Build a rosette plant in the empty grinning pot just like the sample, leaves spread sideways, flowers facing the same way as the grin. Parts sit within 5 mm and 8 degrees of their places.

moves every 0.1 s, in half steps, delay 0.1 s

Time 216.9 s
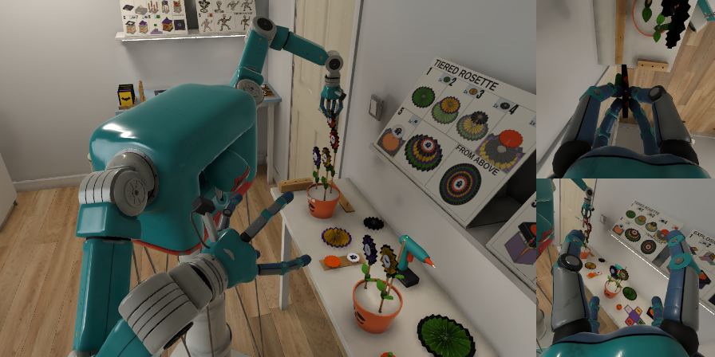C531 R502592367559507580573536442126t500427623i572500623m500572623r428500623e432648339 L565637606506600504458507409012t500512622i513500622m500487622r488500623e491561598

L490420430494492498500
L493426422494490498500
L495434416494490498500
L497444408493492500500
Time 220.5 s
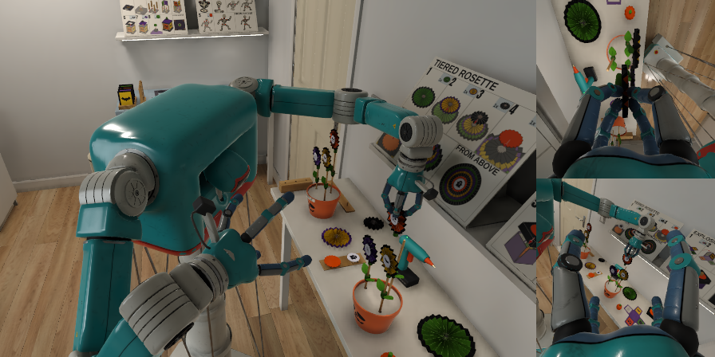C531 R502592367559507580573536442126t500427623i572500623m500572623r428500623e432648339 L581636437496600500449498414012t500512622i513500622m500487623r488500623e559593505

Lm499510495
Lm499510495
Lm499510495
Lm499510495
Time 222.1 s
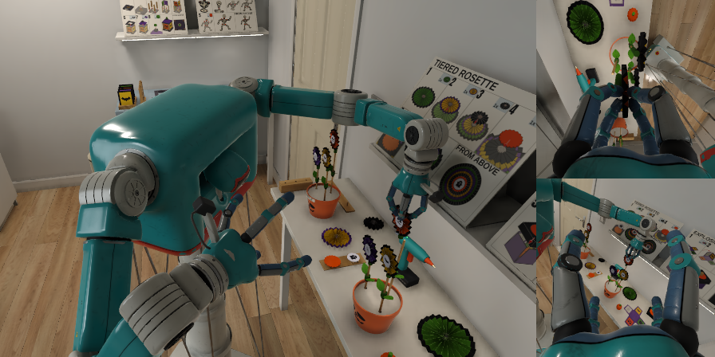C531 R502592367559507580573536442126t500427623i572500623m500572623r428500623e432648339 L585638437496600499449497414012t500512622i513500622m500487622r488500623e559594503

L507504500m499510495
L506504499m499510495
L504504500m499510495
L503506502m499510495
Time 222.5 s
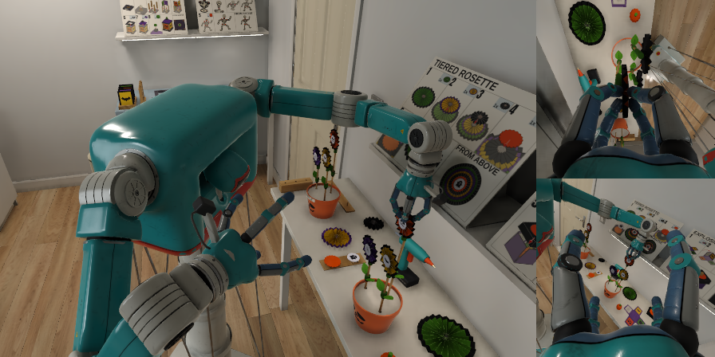C531 R502592367559507580573536442126t500427623i572500623m500572623r428500623e432648339 L587639436496600499449497414012t500512622i513500622m500487622r488500623e558594502

L501508503m499510495
L499508502m499510495
L499496502m499510495
Li492500496m498510495
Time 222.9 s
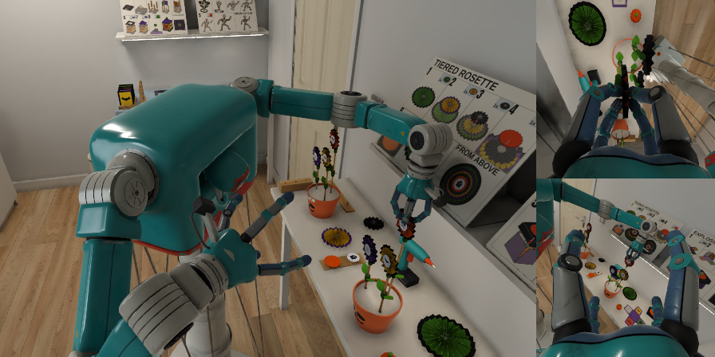C531 R502592367559507580573536442126t500427623i572500623m500572623r428500623e432648339 L587640436496600499449497414012t500512622i513500622m500487622r488500623e558595502

Lm498510495
Lm498510495
Lm498510495
Lm498510495
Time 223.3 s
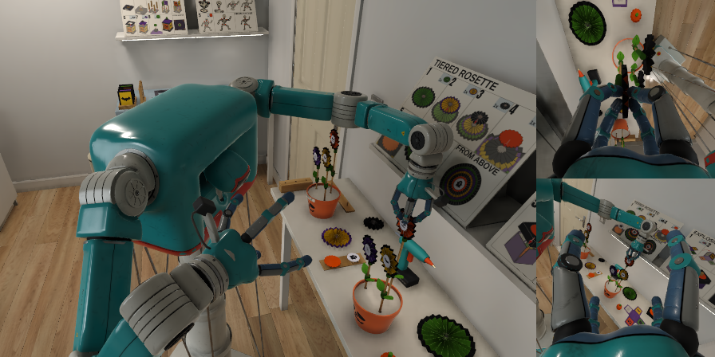C531 R502592367559507580573536442126t500427623i572500623m500572623r428500623e432648339 L587640436496600499449497414012t500512622i513500622m500487622r488500623e558594502

L497494501m498510495
L494488501m498510495
L488484500m498510495
L481486497501500498500m498510496
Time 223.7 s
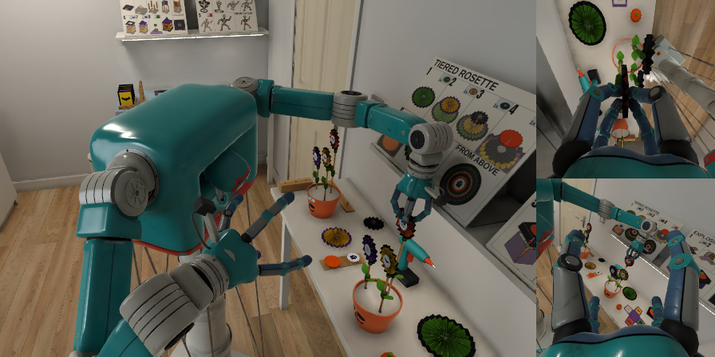C531 R502592367559507580573536442126t500427623i572500623m500572623r428500623e432648339 L587639437496600499449497414012t500512622i513500622m500487622r488500623e558594502

L479490496m498510496
Lm498510495
Lm498510495
Lm498510495
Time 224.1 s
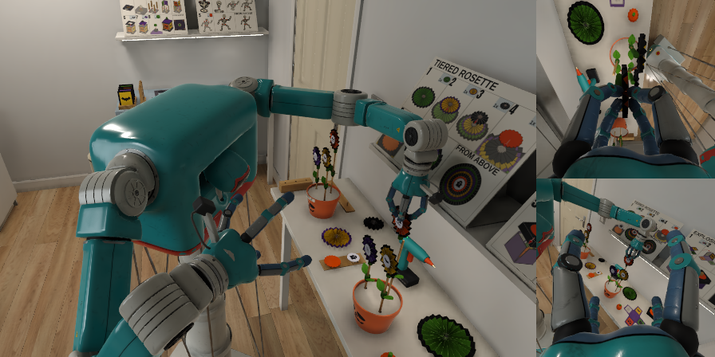C531 R502592367559507580573536442126t500427623i572500623m500572623r428500623e432648339 L584638436497600500449498414012t500512622i513500622m500487623r488500623e558593502

Lm498510495
Lm498510495
Lm498510495
Lm498510495
Lm498510495
Lm498510495
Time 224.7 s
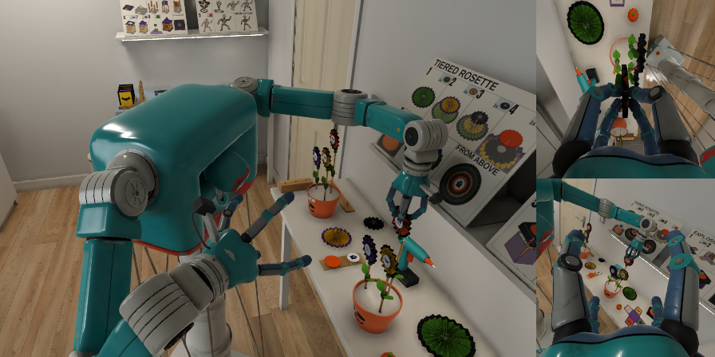C531 R502592367559507580573536442126t500427623i572500623m500572623r428500623e432648339 L584638436496600500449498414012t500512622i513500622m500487623r488500623e558593502

Lm498510495
Lm498510495
L500498500m498510495
L504500500m498510495
L506500502m498510495
L508502503m498510495
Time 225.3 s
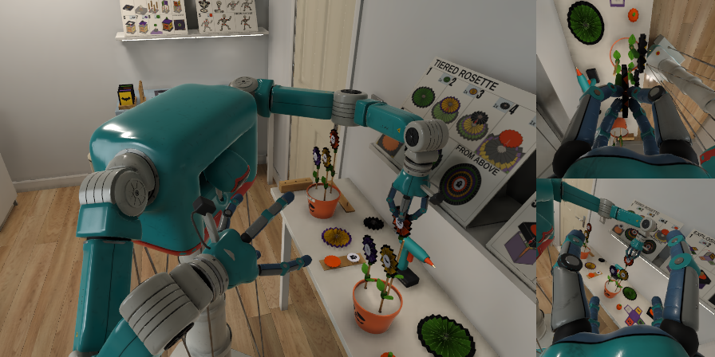C531 R502592367559507580573536442126t500427623i572500623m500572623r428500623e432648339 L585638436496600500449498414012t500512622i513500622m500487623r488500623e558594502

L508502503m498510495
L507504504m498510495
L504506505m498510495
L501506506m498510495
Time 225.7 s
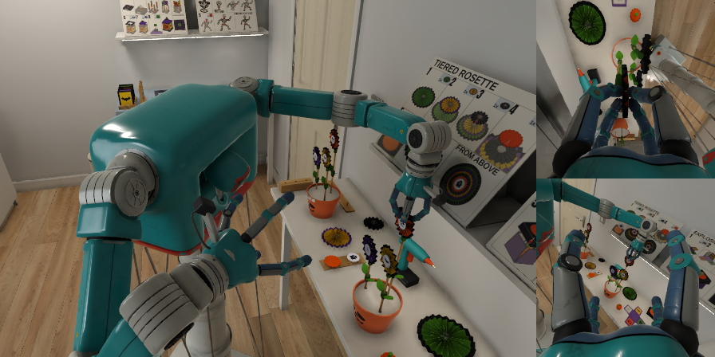C531 R502592367559507580573536442126t500427623i572500623m500572623r428500623e432648339 L587639436496600500449498414012t500512622i513500622m500487623r488500623e558594502

L500506504m498510495
L499508502m498510495
L497508501m498510495
Lm498510495
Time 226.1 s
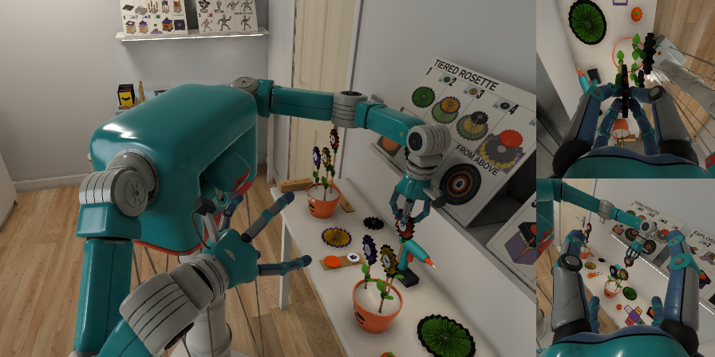C531 R502592367559507580573536442126t500427623i572500623m500572623r428500623e432648339 L587641437497600500449498414012t500512622i513500622m500487623r488500623e558595502

Lm498510495
Lm498510495
Lm498510495
L498500503m498510495
L495506508498500499500m498510495
L494514513497500501500m498510495
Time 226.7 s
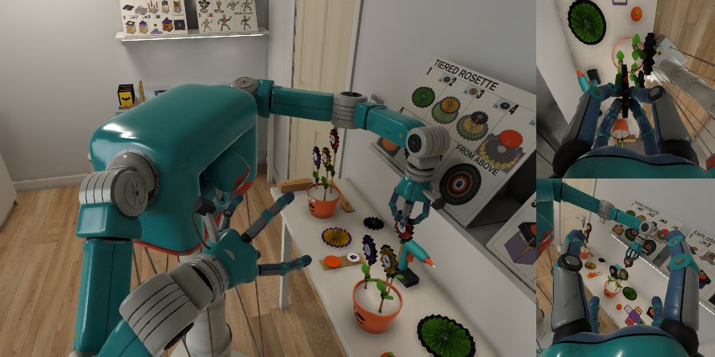C531 R502592367559507580573536442126t500427623i572500623m500572623r428500623e432648339 L587643437497600500449498414012t500512622i513500622m500487623r488500623e559596504

L499516509497500505500m498510495
L502516504496500509500m498510495
L502510501496500514500m498510495
L500504500496500514500m498510495
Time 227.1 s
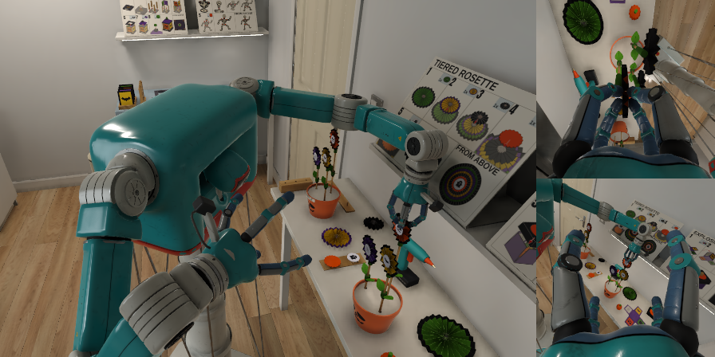C531 R502592367559507580573536442126t500427623i572500623m500572623r428500623e432648339 L587646439493600498449495414012t500512622i513500622m500487623r488500623e559598505

L499498502498500511500m498510495
L499496502m498510495
L500492500m498510494
Lm498510494
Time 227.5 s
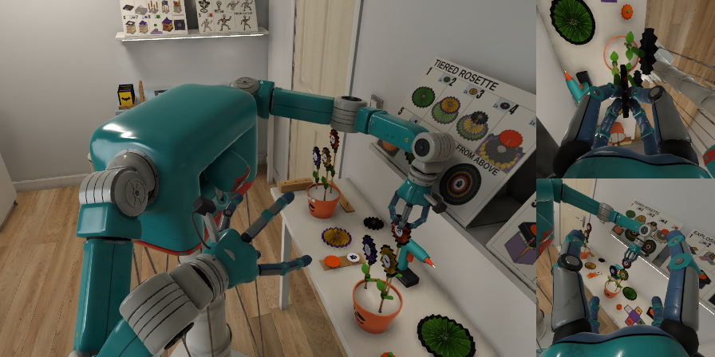C531 R502592367559507580573536442126t500427623i572500623m500572623r428500623e432648339 L587647439486599496450489414012t500512622i513500622m500487622r488500623e559599504

L497496501m498510495
L497500501m498510495
L497502501501500498500m498510495
L497504501500500496500m498510495
